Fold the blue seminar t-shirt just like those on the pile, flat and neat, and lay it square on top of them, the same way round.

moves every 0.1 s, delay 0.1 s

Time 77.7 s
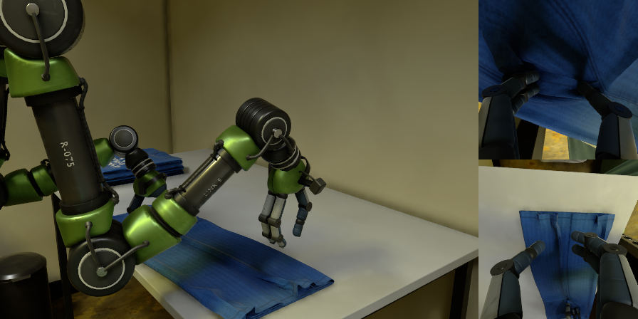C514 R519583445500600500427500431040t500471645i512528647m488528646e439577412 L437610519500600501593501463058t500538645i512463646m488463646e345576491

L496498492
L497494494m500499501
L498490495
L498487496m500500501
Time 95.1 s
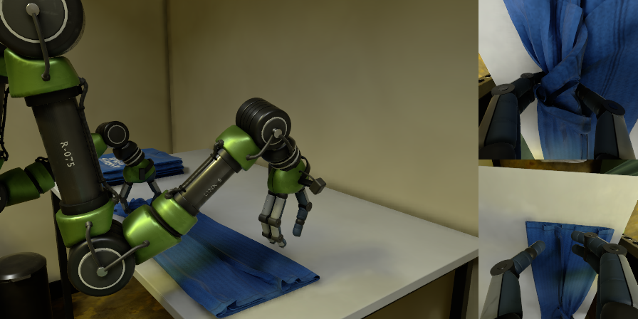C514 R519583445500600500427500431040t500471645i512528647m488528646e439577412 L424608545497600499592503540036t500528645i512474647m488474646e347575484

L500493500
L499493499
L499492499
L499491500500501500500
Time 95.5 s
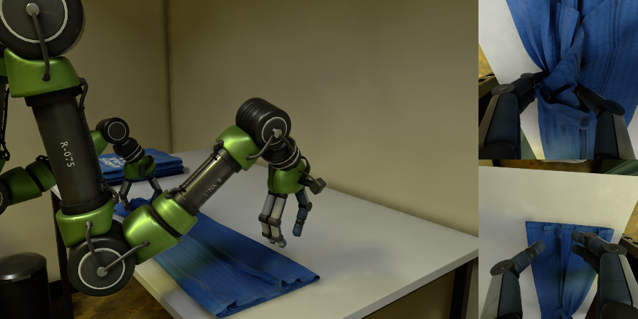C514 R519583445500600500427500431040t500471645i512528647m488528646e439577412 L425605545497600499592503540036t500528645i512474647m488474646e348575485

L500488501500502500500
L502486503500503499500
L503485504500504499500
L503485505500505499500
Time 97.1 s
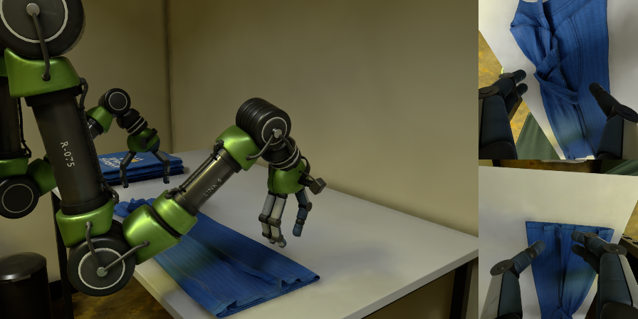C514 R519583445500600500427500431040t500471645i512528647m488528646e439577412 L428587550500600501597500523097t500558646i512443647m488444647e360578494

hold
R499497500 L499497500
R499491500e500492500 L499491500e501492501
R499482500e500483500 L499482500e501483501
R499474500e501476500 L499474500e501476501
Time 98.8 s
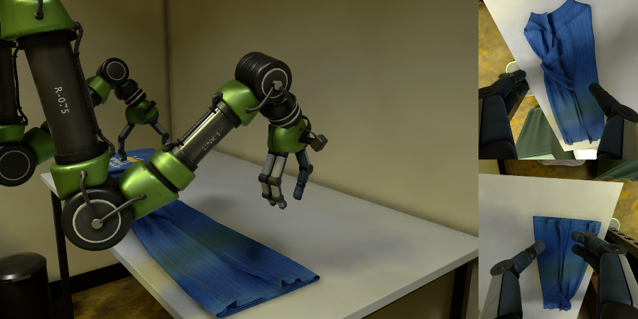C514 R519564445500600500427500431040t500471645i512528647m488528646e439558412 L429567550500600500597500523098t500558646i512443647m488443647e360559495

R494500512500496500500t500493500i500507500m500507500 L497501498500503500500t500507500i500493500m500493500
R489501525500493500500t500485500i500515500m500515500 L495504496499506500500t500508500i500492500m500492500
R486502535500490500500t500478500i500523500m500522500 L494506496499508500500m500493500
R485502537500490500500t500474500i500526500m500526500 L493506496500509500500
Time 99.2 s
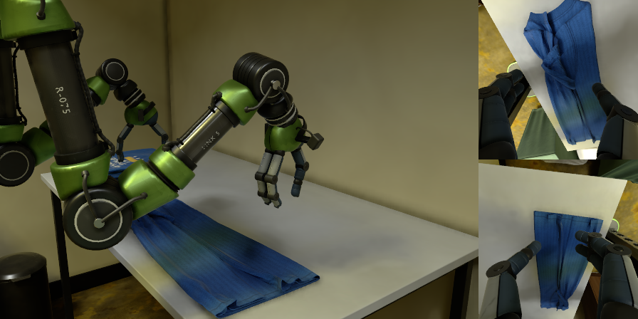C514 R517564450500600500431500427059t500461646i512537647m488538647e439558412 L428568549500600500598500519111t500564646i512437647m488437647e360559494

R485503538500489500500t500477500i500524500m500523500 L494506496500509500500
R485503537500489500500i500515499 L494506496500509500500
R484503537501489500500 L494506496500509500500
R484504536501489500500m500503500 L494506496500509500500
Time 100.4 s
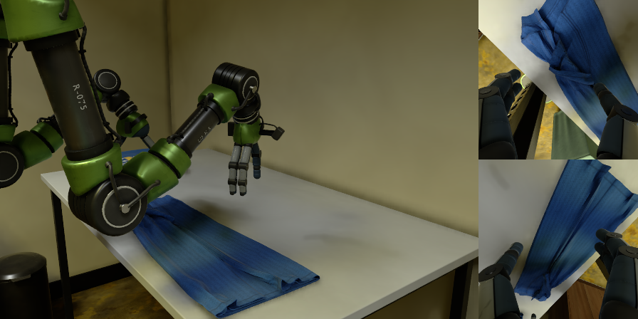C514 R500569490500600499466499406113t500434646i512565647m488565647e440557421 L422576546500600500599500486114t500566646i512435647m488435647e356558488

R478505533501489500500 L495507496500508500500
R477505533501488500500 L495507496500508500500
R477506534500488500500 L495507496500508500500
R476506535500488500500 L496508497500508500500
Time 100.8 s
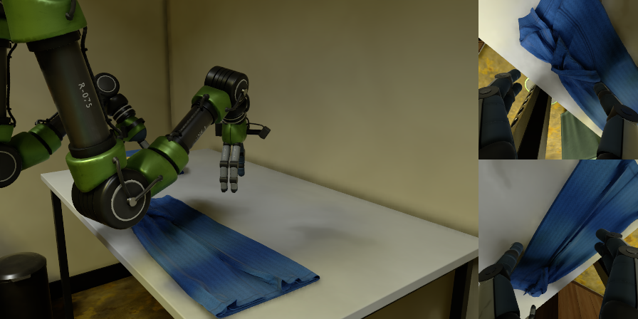C514 R492571503501600500480500402113t500434646i512565647m488565647e441556426 L421579545500600500597500476114t500566646i512435647m488435647e355557487

R475507536500487501500 L496508497500508500500
R474507537501487501500 L495508497500508500500
R473508538501487500500 L495507497500508500500
R472508538501486500500 L496507497500508500500
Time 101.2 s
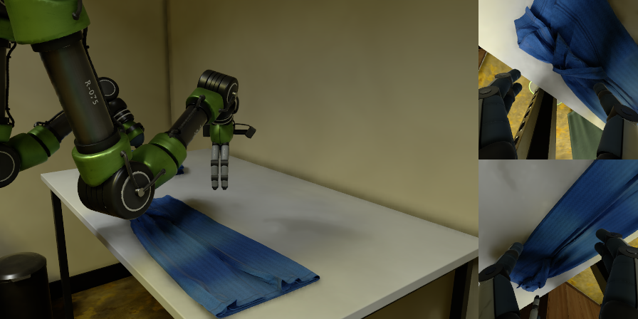C514 R484574516500600499496499400113t500434646i512565647m488565647e442555432 L419582544500600500594500466114t500566646i512435647m488435647e355557486

R472508539501486500500 L496508496500508500500
R473508539501486500500 L496508496500508500500
R473509538500486500500 L496508497500508500500
R473509537500486500500 L497508497500508500500
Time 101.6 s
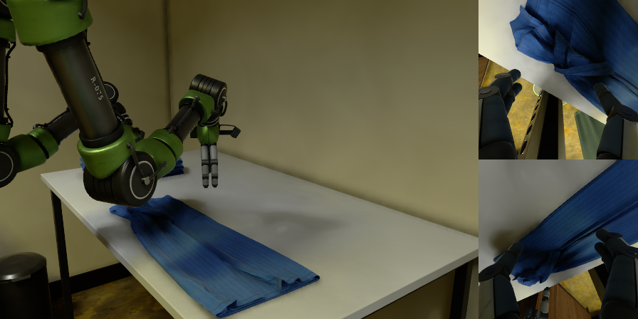C514 R474577531500600500513500401113t500434646i512565647m488565647e442552439 L418585543500600500590500457114t500566646i512435647m488435647e354557485

R474510536500487500500 L497508497500508500500
R475510535501488501500 L497508497500508500500
R476510533501488501500 L496508497500508499500
R477510531501489500500 L496509497500508500500
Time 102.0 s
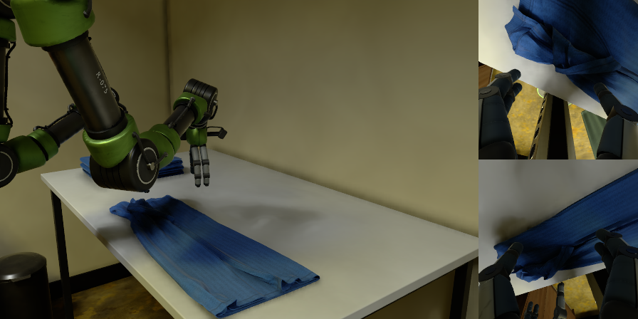C514 R465581544500600499529499404113t500434646i512565647m488565647e442548448 L417588543500600500586500448114t500566646i512435647m488435647e354557484

R479511529501490500500 L497509496500508500500
R481511526501491500500 L497509497500508500500
R483512523501492500500 L497509497500508500500
R485512520501492500500 L497509497500508500500
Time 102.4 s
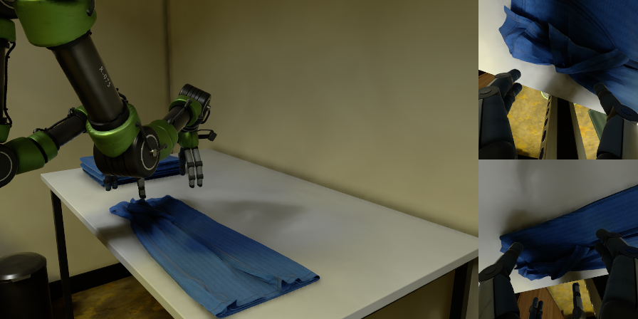C514 R458585555500600500541499409113t500434646i512565647m488565647e441544457 L416591542500600500580500440114t500566646i512435647m488435647e354557484

R486513517501493500500 L497509497500507500500
R486513515500494500500 L498509497500507500500
R485514514500495500500 L497509497500507500500
R485515512500495500500 L497509497500508500500
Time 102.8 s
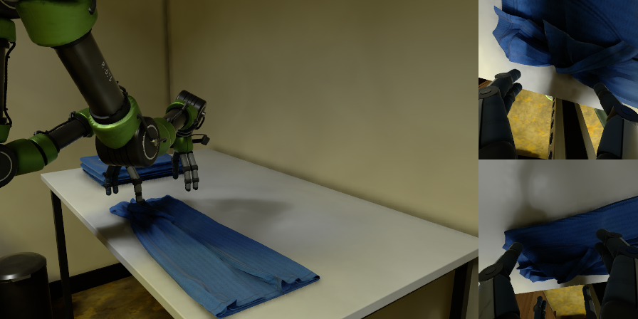C514 R453591562500600499548499412113t500434646i512565647m488565647e440540462 L415595541500600500574500433114t500566646i512435647m488435647e354557483

R485516510501495500500 L497509497500508500500
R486517507501496500500 L498510497500507500500
R487518506501497500500 L498510497500507500500
R488517504500497500500 L498509498500507500500
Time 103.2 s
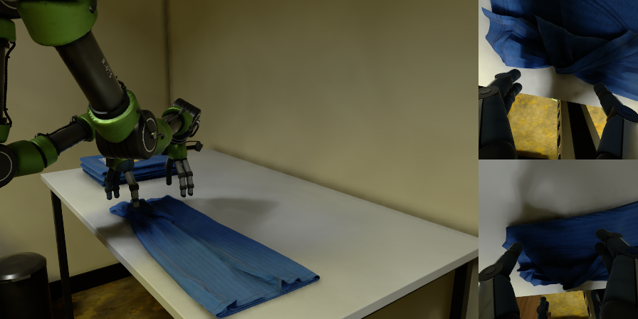C514 R448597566501600500553499415113t500434646i512565647m488565647e439538466 L414598541500600500568500426114t500566646i512435647m488435647e354557483

R492512502500498500500 L499506498
R496505500
hold
hold
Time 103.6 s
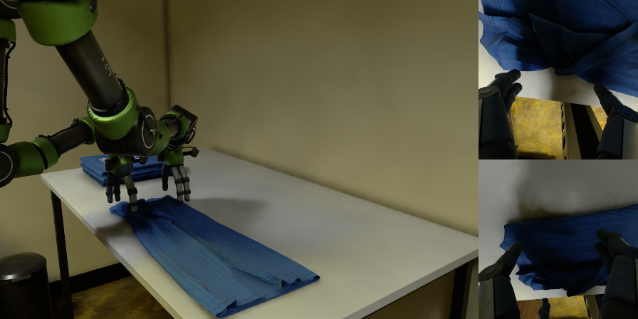C514 R445601567500600500555499416113t500434646i512565647m488565647e438536468 L414601541500600499564500423114t500566646i512435647m488435647e354557484

hold
hold
hold
R500498499
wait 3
R500505498 L500506499501500500500
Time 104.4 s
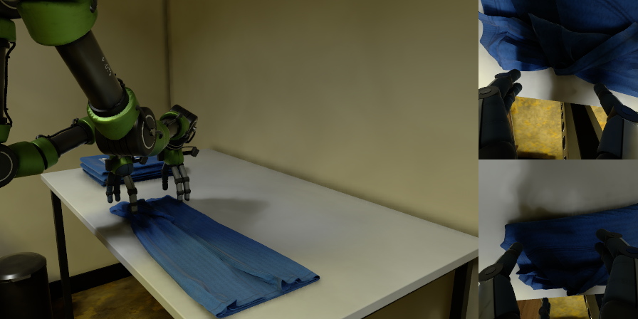C514 R446601567500600500555499416113t500434646i512565647m488565647e438536468 L414601541500600499564500423114t500566646i512435647m488435647e354557484

R499511498 L501512500
R499515498 L501516500
R499515498 L501515500501501500500
R499513498499500500500 L501513500
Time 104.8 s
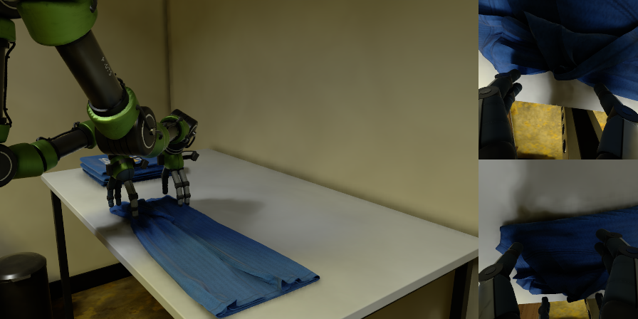C514 R445605567501600500555499416113t500434646i512565647m488565647e438536468 L414605541500600500564500423114t500566646i512435647m488435647e354557483

R499512498 L501512500
R499510498 L501510500501500501500
R499509498 L501508499
R499507498 L501506499
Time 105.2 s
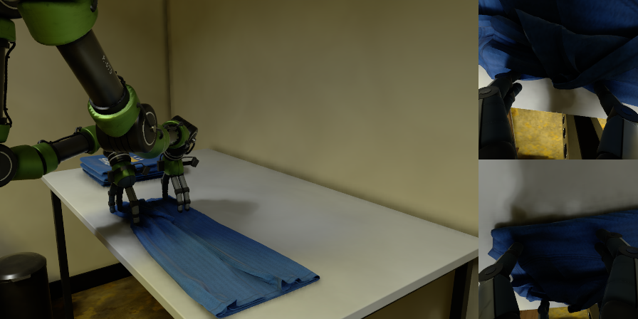C514 R445609567500600498555498416113t500434646i512565647m488565647e438535470 L415609541499600501563501422114t500566646i512435647m488435647e354557484

R500505498 L501505499
R500503499 L500504500
R500502499
L500501499
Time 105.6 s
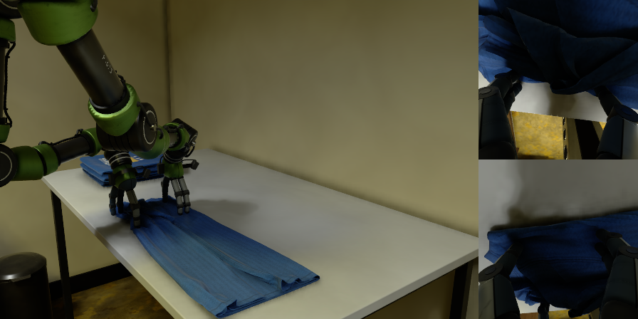C514 R445611567501600499555498416114t500434646i512565646m488566647e438534470 L415611541499600501563501422114t500566645i512435647m488435647e354557484

Rm500499500 L500501499
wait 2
Rt500499499
L499500499
R502501500m500498500 L498500498
R504501501 L497501497
R505500502 L496501496
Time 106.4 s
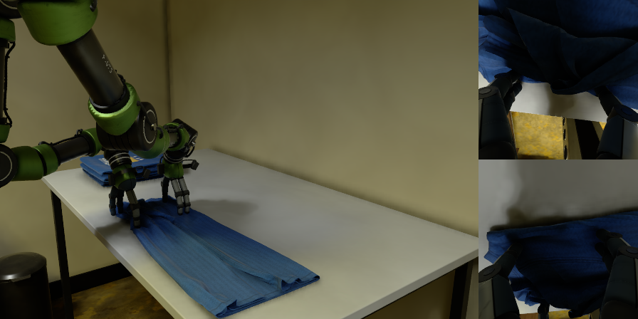C514 R445611567501600498555498416114t500434645i512565646m488566646e439534471 L415611541499600501563501422114t500566645i512435647m488435647e354557484

R505500502t500500501 L496501496i500500499
R505501502m500498501 L495500496
R505501502 L495500496
R505501502 L495500496
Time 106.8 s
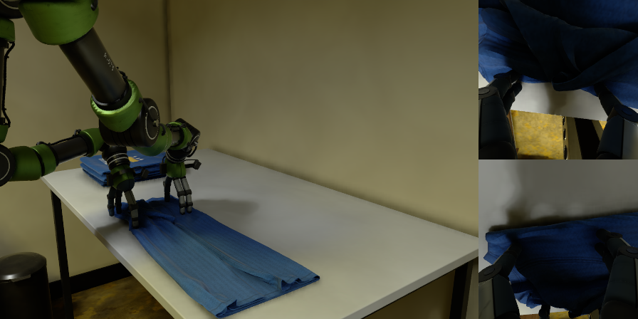C514 R447611568500600498555498416115t500433645i512565646m488565646e440532472 L414611541500600501563501422115t500567645i512435646m488435647e353557483

R505501502t500502500 L496501496
R505501502i500500501 L496501496i500500501
R505501502m500498501 L496501496
R506501502 L496500496i500500501
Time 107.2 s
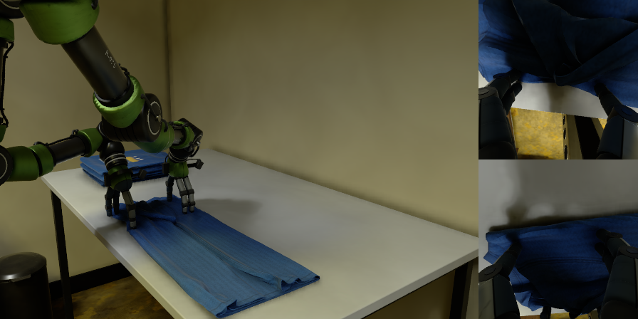C514 R449611569500600498555498416115t500433645i512565647m488565646e441530474 L412611540500600501563501422115t500567645i512435646m488435647e353556481

R506501502 L496500496
R505501502t500501501 L496501497t500499501
R505501502 L496501497
R505501502i500499500m500497501 L496501497
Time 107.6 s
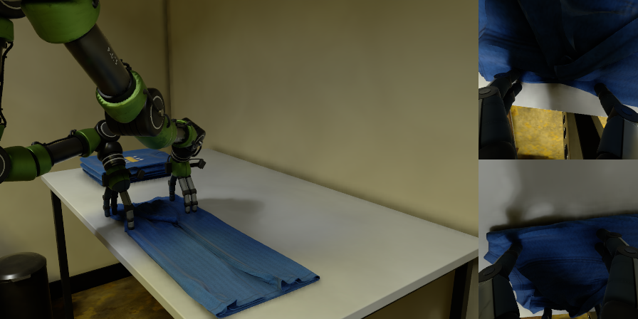C514 R450611570501600498555498416115t500434645i512566647m488566647e442527477 L411611539500600501563501422115t500567645i512434647m488435647e352556480

R506501502 L495501496t500498500i500501500
R506501501 L495501496t500497501i500502501m500502501
R506501502t500501500i500499499 L495501496t500494501i500505501m500505501
R505501502 L496501496t500493502i500506501m500506501
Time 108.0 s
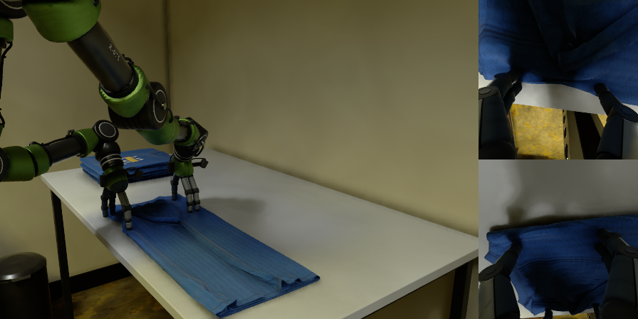C514 R452611571500600498555498416114t500434646i512565647m488565647e443524479 L410611538500600501563501422115t500566646i512435647m488435647e352555479

R504501501 L496501497m500504500
Lt500496501
L498501498t500498500i500501500m500499500
Lt500499500
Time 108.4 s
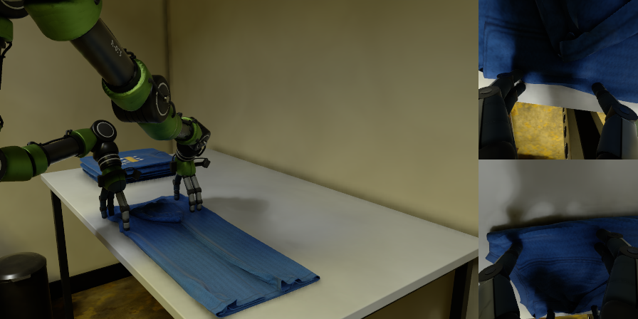C514 R454611572500600498555498416114t500434646i512565646m488565647e444521481 L409611537500600501563501422106t500563647i512439647m488441648e351555478

Ri500500501
Lt500500499i500499500
Lm500499500
L500498499m500499499
Ri500499500 L500492499
L500485499
L500479499i500501500
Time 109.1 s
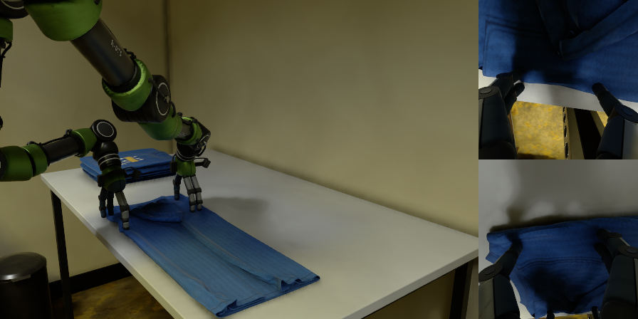C514 R454611572500600498555498416114t500434646i512565647m488565647e444521481 L409610537499600501563501422108t500563645i512438647m488439647e351555478

Rt500500499 L500481498
Rm500498500 L500488499t500503500i500497499m500497500
hold
Rt500500501
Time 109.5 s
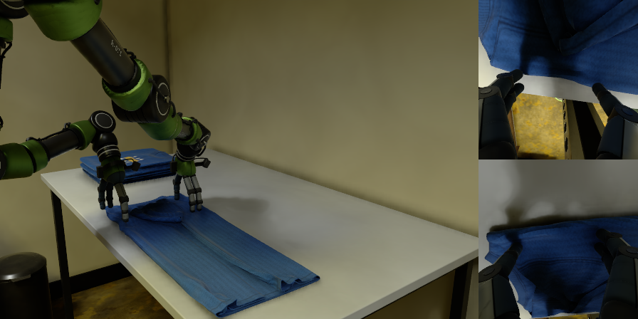C514 R454611572500600498555498416114t500434645i512565647m488565647e444521481 L409604537499600501563502422109t500564645i512438647m488438647e351555478

L500499499m500499500
hold
Rm500498501
L500499499t500495500i500505500m500504500
L504495501500497499500t500487500i500513500m500512500
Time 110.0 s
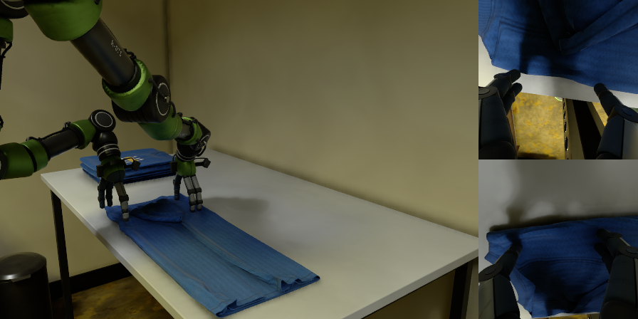C514 R454611572500600498555498416114t500434646i512565647m488565646e444521481 L409604537499600501563502422114t500566645i512435646m488435647e351555478

L508491502500494499500t500487500i500513500
L512489503500491499500t500488500i500513500m500511500
L513489503500491499500t500488500i500513500m500512500
L513490503501491499500t500488500i500513500m500512500
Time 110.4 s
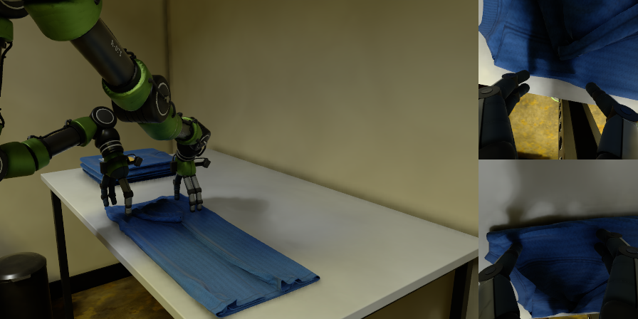C514 R454611572500600498555498416114t500434646i512565647m488565647e444521481 L412601538500600501569501427084t500551645i512451646m488449647e351555479

L512491502501491499500t500488500i500512500m500512500
L512492502501490499500t500495500i500505500m500510500
L512494502501490499500t500495500i500504500m500505500
Rm500499501 L513496502502491499500t500499500i500501500m500501500
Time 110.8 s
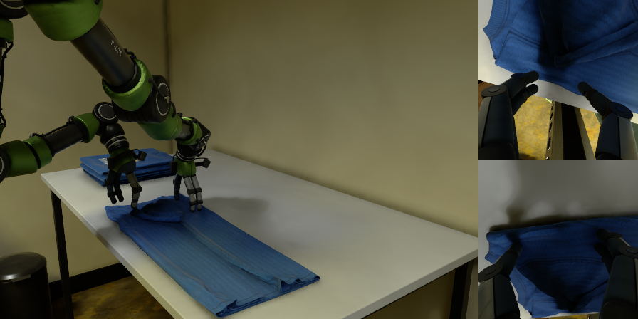C514 R454611572500600498555498416114t500434646i512565647m488565647e444521481 L416598539501600502577501436060t500539645i512462646m488462647e351556481

L513497501502491499500t500494500i500505500m500503500
Rt500501500 L514499501502491498500t500498500i500502500m500502500
L515500501502490498500t500495499i500504499m500505499
L516503500503489498500t500501500i500499500m500501500
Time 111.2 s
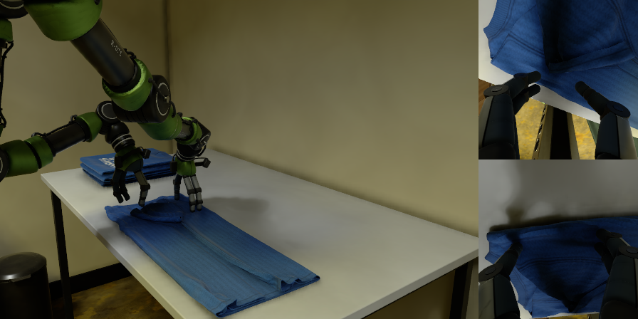C514 R454611572500600498555498416114t500434646i512565647m488565647e444521481 L421597540502600504584501445053t500535645i512466646m488464647e351556482

Rm500498500 L517504500503488498500
L517505499503488497500
L516506500503489497500
L514506499503490497500
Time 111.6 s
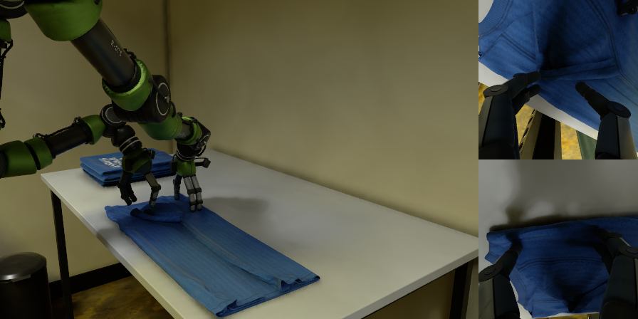C514 R454611572500600498555498416114t500434646i512565647m488565647e444521481 L427599541503600508591500458054t500536645i512465646m488465647e349556483

L512507499503492498500
L509507499502494498500
L506507499502496499500
L503507499
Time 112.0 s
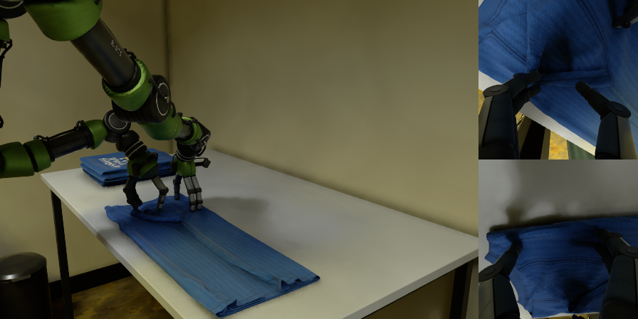C514 R454611572500600498555498416114t500434645i512565647m488565647e444521481 L431602541505599511594499467054t500536645i512465646m488465647e347556484

L501507499
Ri500500501 L500508499
L499509499
L499510499
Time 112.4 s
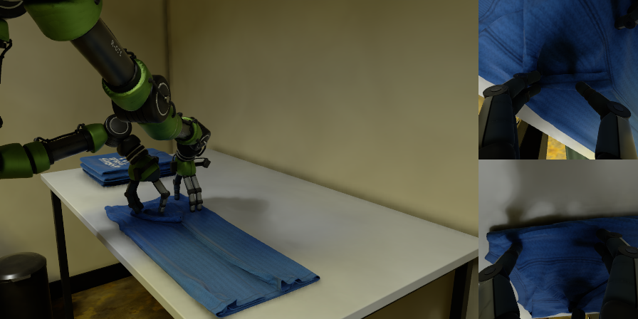C514 R454611572500600498555498416114t500434645i512565647m488565647e444521481 L432605541505599512595499468054t500536645i512465646m488465647e347556484

L500510499
Ri500500499 L500510499
L500510499
hold
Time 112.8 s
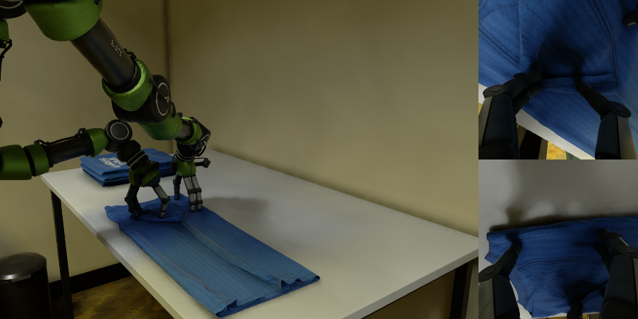C514 R454611572500600498555498416114t500434645i512565647m488565647e444521481 L432608541505599512595499468054t500536645i512465646m488465647e346556484

L500503499
hold
Rt500500499i500499500
Lm500499500
hold
Rt500500501m500499501 L498500496
L497500492
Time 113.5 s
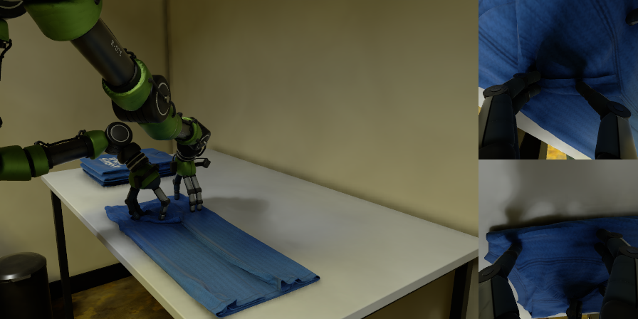C514 R454611572500600498555498416114t500434644i512565646m488565647e444521481 L432609541505599512595499468054t500536645i512465646m488465647e346556484

L495500489
Rm500499500 L495500489
Rt500501500i500500501 L496500489m500499500
L496500489
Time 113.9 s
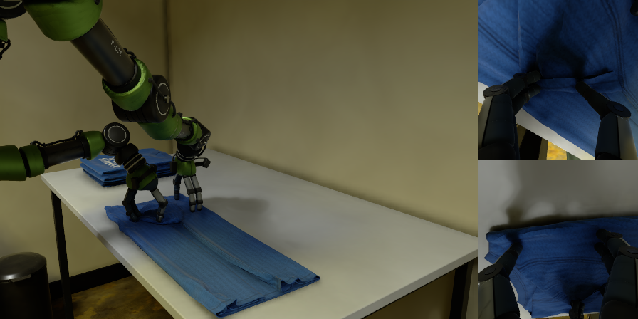C514 R454611572500600498555498416114t500434646i512565646m488565647e444521481 L430610538505599512595499468054t500536645i512465646m488465647e344555483

L496500489
L496500489m500501500
Ri500499500 L496500489
L495500489i500500501
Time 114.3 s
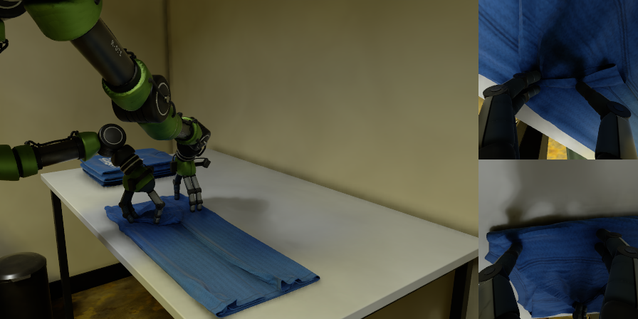C514 R454611572500600498555498416114t500434645i512565647m488565646e444521481 L429610534505599512595499468055t500536645i512465646m488464647e341554481

L495500489
L496500489
L496500489
L496500489
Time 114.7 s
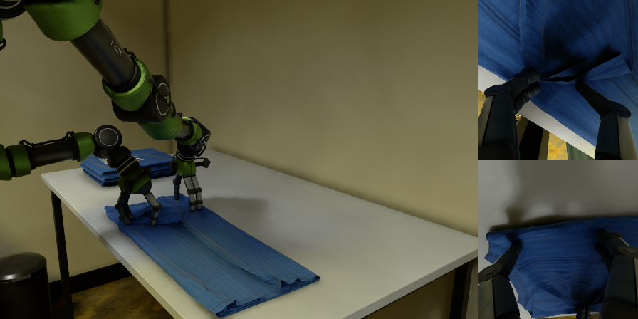C514 R454611572500600498555498416114t500434645i512565647m488565646e444521481 L427610531505599512595499468054t500536645i512465647m488465647e337552480

L496500489
L496500489i500501499
Lm500499500
Rt500500501 L498500496
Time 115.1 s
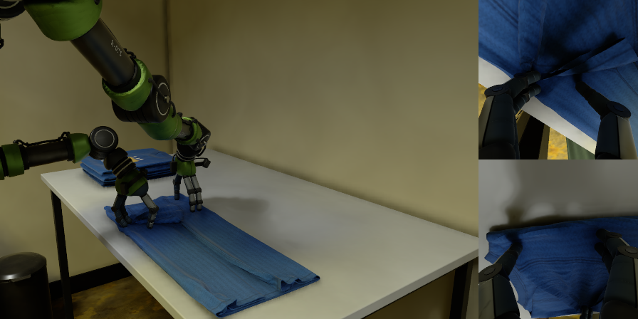C514 R454611572500600498555498416114t500434645i512565647m488565646e444521481 L426610527505599512595499468054t500536645i512465647m488465647e334551480

Li500499500
Rt500501501
Ri500499499
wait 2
R500500498t500501500 L500498499
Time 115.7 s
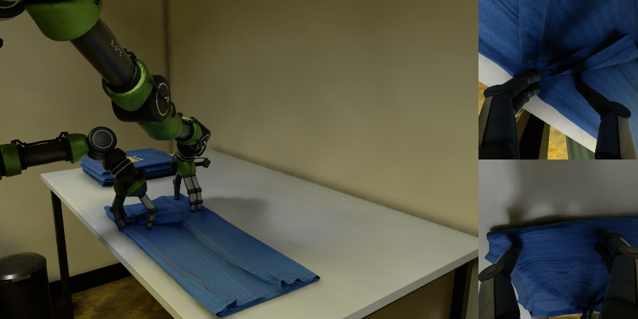C514 R454611572500600498555499416114t500434646i512564646m488565646e444521481 L425610527505599512595499468054t500536645i512465646m488465647e333551480

R500494498m500498501e500492501 L500493499e501494500
R500486498i500500501e500483502 L500485499e501485500
R500478499e500475502 L500477499e501477500
R499475498t500500499m500501500e500474501 L500476498e501475500
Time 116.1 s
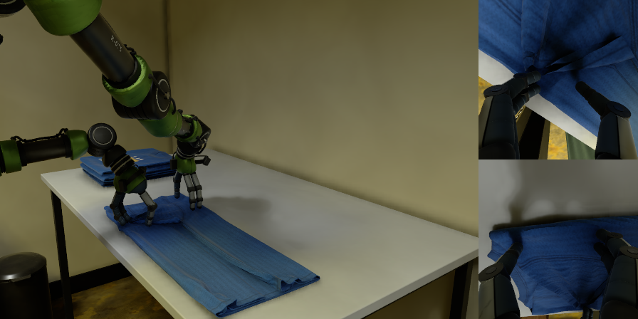C514 R454608572500600498555498416112t500435646i512565646m488564647e444519481 L425607527505599512595499468054t500536645i512465646m488465647e333549480

R499479498t500499499e500478501 L500480498e501480500
R499487498e500486501 L500488498e501488500
Re500494501 L500495499
R500498499
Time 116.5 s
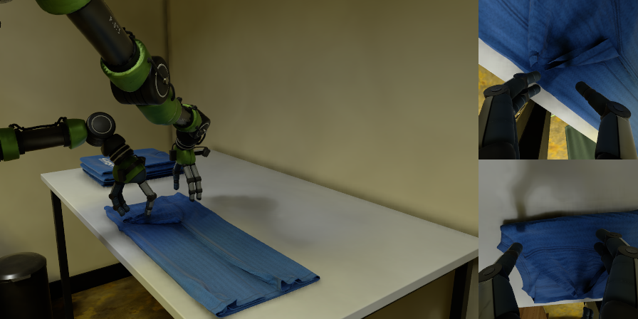C514 R454602572500600498555498416113t500434645i512565647m488565647e444512481 L425601526505599512595499468054t500536645i512465646m488465647e333541480

hold
hold
hold
R521496495501494494500t500505500i500496500m500497499 L500498500t500496500i500504500m500504500
R542494492503488489500t500513500i500488500m500490499 L501497501500499499500t500488500i500512500m500512500
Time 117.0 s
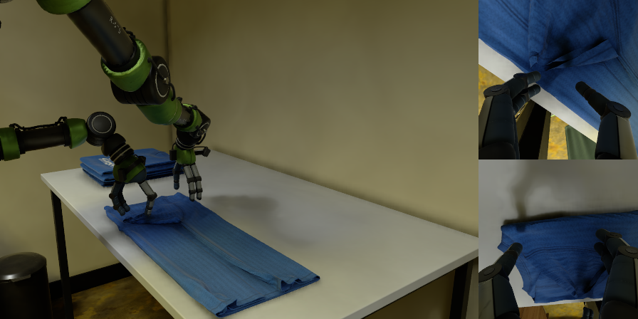C514 R454602572500600499555499416114t500434645i512565647m488565647e444512481 L425600527505599512595499468054t500536645i512465646m488465647e333541480

R557492490504484485500t500513501m500489500 L503496503t500488500i500512500m500512500
R560492488503484484500t500513500i500489500m500488500 L504495503t500498500i500501500m500501500
R559490487503484484500t500512500i500488500m500488500 L505494504501499499500t500492498i500506499m500506499
R556490486502484485500t500511500i500488500m500488500 L505494504501498499500t500496500i500504500m500504500
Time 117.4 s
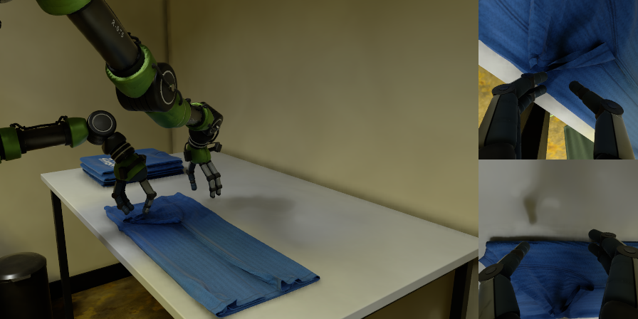C514 R471600570516599503567492426088t500448646i512553647m488553647e449515477 L426599528506599512595498469034t500526646i512475647m488474647e334541480

R554489486502483485500t500512500i500488500m500488500 L506494505t500493498i500506499m500506499
R552489485501483485500t500512500i500488500m500488500 L506494505501498499500t500485494i500513496m500513496
R551489484501483485500t500512500i500488500m500488500 L507494506t500498500i500502500m500502500
R549488483500484486500t500512500i500488500m500488500 L508494506501499498500t500495499i500504499m500504499
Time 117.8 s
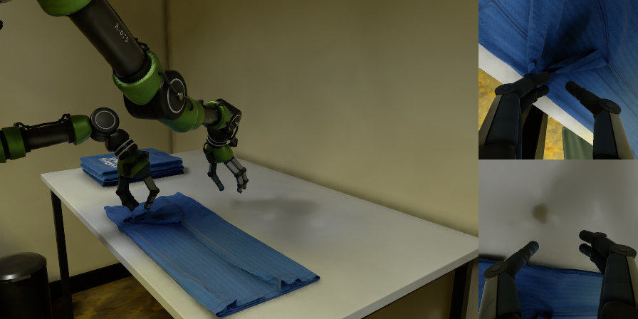C514 R491596565532594511578480441059t500462646i512538647m488539647e454519472 L428598530506599513595498470019t500517643i512482645m488481645e336542481

R546489482500484486500t500512500i500488500m500488500 L509493506501499498500t500508504i500494502m500495502
R544488483500483486500t500506500i500493500m500489500 L509493506501498498500
R541489482499483486500t500505500i500494500m500495500 L509493506
R539489482499483487500t500502499i500498499 L509493507501498499500
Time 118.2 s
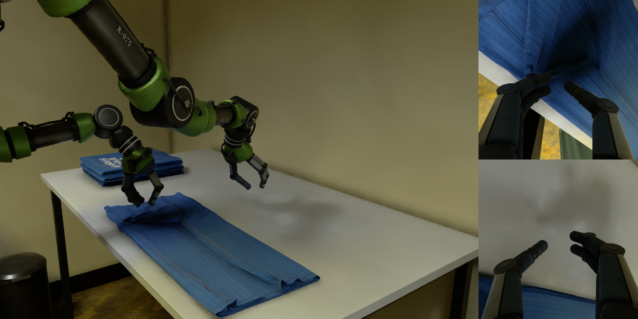C514 R509592559545587519584465458032t500476646i512525647m488525647e458522466 L432595532508599514596496472021t500519645i512481646m488481646e338543482

R536489481498483487500t500508498i500495499m500496499 L510493508501498498500
R534490481498483487500t500502500i500498500m500498500 L511493508t500501500
R530490482497483488500t500504499i500496499m500496499 L511493508501499498500
R529490482497483488500t500497501i500500501m500501500 L511492508501498498500
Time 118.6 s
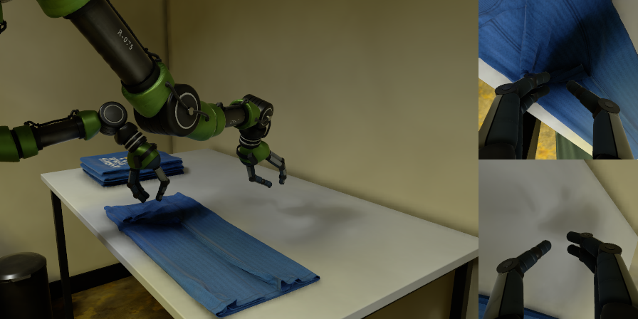C514 R522589553554580528584451478022t500481645i512521646m488521646e461525461 L435593535510598515596494474025t500522646i512479646m488480646e341545484

R525491482497482488500m500501500 L511493508501498498500
R523492482497482488500 L512492508501498498500
R520491483497482489500 L513492508501498498500
R517492483496482489500 L513492509501498498500
